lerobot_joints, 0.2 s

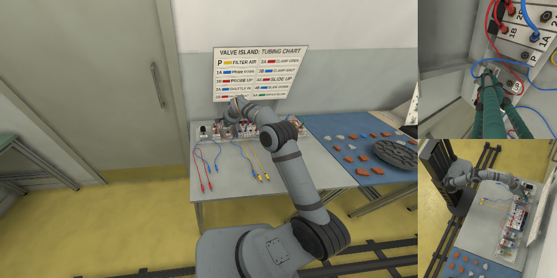R joints 76 -92 50 53 -27 50 40, 732 -18 80, 60 0 -80, -39 -87 -30, 14. Torso joints 597. Base. Head -5 44. Camera 20 162 635, 72 -6 -69, -9 -100 0
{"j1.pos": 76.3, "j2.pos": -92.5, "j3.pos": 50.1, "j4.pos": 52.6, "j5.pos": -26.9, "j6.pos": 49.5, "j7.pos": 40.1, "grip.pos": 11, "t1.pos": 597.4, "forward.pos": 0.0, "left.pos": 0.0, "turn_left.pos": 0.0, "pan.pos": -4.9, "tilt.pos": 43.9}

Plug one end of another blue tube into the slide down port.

{"j1.pos": 76.2, "j2.pos": -92.3, "j3.pos": 51.1, "j4.pos": 52.6, "j5.pos": -26.7, "j6.pos": 48.9, "j7.pos": 40.3, "grip.pos": 0, "t1.pos": 597.0, "forward.pos": 0.0, "left.pos": -0.1, "turn_left.pos": 0.0, "pan.pos": -4.9, "tilt.pos": 44.0}
